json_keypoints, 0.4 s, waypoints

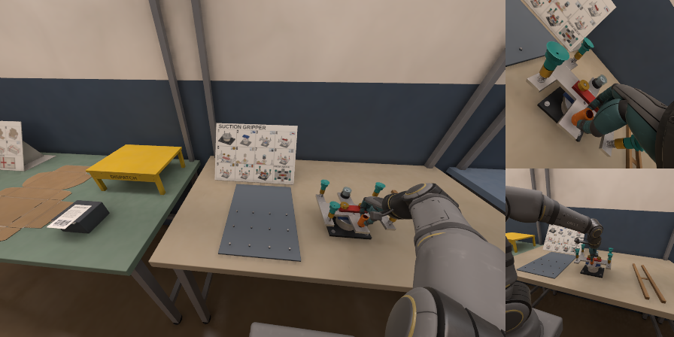R 422 -157 117, 0 0 -100, 100 2 0, 8, tips 13 26 104, 13 55 105, 6 38 52. Base. Camera 27 168 563, 82 9 -57, 11 -99 0
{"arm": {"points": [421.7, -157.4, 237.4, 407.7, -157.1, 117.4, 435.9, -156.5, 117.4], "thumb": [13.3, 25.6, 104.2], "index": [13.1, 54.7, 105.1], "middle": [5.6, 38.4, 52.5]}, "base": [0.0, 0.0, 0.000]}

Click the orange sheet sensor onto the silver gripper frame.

{"arm": {"points": [422.2, -157.1, 231.3, 412.3, -156.7, 111.3, 432.3, -156.3, 111.3], "thumb": [13.7, 38.4, 100.0], "index": [15.0, 42.9, 100.8], "middle": [5.6, 38.4, 52.4]}, "base": [0.0, -0.1, 0.000]}
